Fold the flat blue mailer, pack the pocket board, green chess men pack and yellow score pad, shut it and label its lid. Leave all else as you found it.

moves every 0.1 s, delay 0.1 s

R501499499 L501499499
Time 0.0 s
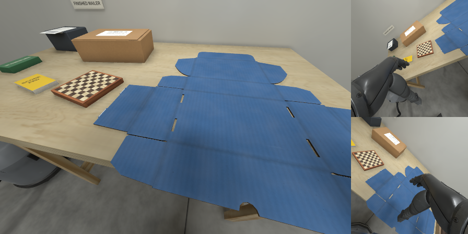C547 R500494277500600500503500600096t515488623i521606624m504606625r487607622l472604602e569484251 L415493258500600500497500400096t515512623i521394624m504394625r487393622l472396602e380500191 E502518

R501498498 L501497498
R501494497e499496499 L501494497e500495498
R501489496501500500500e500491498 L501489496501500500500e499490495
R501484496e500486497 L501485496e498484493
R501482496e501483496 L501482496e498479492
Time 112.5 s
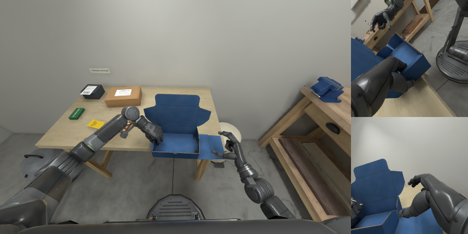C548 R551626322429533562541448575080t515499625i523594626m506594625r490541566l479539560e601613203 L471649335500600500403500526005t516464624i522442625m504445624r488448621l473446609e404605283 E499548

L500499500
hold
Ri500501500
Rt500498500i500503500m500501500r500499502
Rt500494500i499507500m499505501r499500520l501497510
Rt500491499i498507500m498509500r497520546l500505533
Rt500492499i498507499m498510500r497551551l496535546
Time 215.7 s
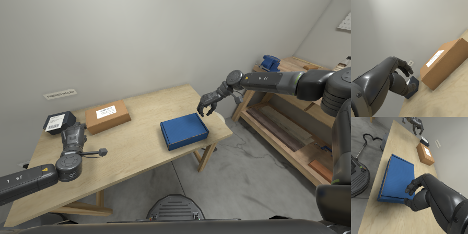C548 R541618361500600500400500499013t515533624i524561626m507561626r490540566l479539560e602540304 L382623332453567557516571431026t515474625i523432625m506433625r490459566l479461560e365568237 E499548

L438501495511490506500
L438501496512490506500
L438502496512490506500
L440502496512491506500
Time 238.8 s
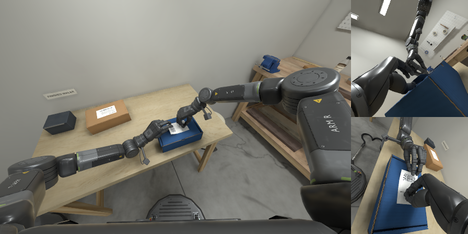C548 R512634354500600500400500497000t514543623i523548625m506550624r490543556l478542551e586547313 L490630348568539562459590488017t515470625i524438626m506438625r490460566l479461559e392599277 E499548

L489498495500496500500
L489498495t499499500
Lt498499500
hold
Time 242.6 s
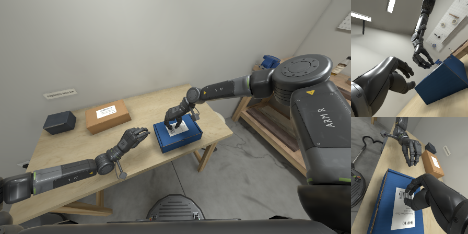C548 R497629346500600500400500495013t515533625i524561625m506561625r490540566l479539559e577540315 L462629335558539572462591482015t515468625i524438626m506438625r490460566l479461559e376589257 E499548

hold
hold
R500499499
L500499499
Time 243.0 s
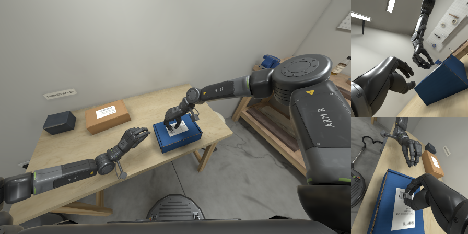C548 R497629346500600500400500495013t515533625i524561625m506561625r490540566l478539559e577540315 L462629335558539572462591482015t515468625i524438626m506438625r490460566l479461559e375589257 E499548

L500499499
hold
hold
R500506499
R499513498
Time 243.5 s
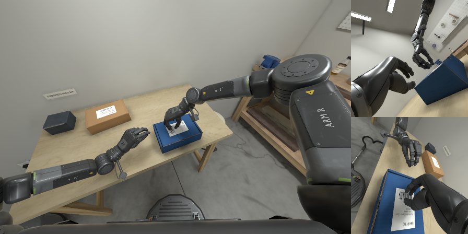C548 R497629346500600500400500495013t515533625i524561625m506561625r490540566l478539559e577540315 L462629335558539572462591482015t515468625i524438626m506438625r490460566l479461559e375589257 E499548

R499518498
R501516499
R502509499 L501498499
hold
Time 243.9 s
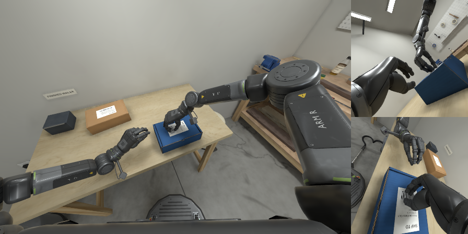C548 R496634346500600500400500495013t516533625i524561625m506560625r490540566l478539560e575544316 L461629335558539572462591482015t515468625i524438626m506438625r490460566l479461559e375589257 E499548

R502508499
Rt499500500
hold
hold
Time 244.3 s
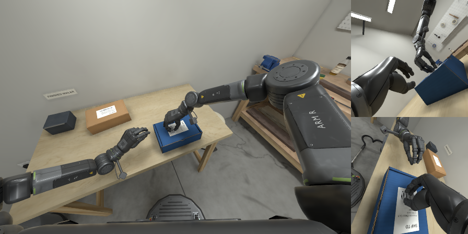C548 R496634347500600500400500495013t516532624i524561625m506560625r490540566l478539560e575544317 L461629335558539572462591482015t515468625i524438626m506438625r490460566l479461559e375589258 E499548

R503499499t499494500i500507501m500508501 Lt500505500i500496500m500495500
R505489499t499487499i500514500m500515500 L500499499t500510500i500490500m500490500
R510472502t499482500i500519500m500521500 L494494495t500514500i500486500m500486500
R518458505500501501500t500489500i500511500m500511500 L488488489
R531459505501502502500t500496500i500503500m500503500 L483485484
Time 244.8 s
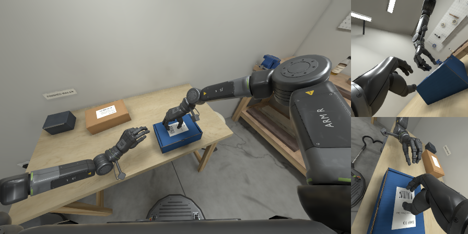C548 R498628347500600500400500495044t514518624i524577625m506578625r490540566l478539560e577541314 L460628334558539572462591482038t515479625i524426626m506426626r490460566l479461559e375588256 E499548

R542468504500504503500m500498500 L483485483
R551478504500506504500m500498500 L483485485
R557484505500508505500 L483485486
R559487505500508505500 L483485486
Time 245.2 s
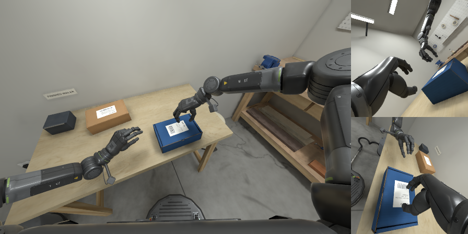C548 R515616350496600501400496502046t514517624i524577626m506577625r490540566l478539560e592534309 L453622328558539572461591482045t515483625i524423626m506423625r490460566l479461559e370580251 E499548

R560488504500508505500 L484486486
R558487503501508505500 L490491491
R559488503501508505500
R558487504500508506500
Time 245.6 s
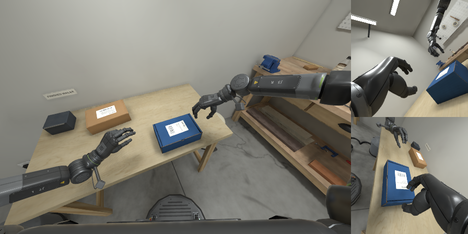C548 R537611352489599503402488513045t514517624i524577626m506577625r490540566l478539560e610536297 L447618324558539572461591482045t515483625i524423626m506423625r490460566l479461559e367573246 E499548

R555489504500507505500e530514469
R538492503500505503500e519512480
hold
R501499500
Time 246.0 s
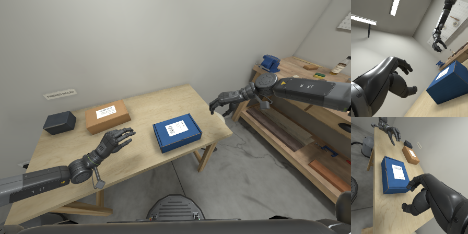C548 R555608353483598504404482521045t514517624i524577626m506577625r490540566l478539560e621541285 L447618324558539572461591482045t515483625i524423626m506423625r490460566l479461559e366573246 E499548

hold
hold
hold
hold
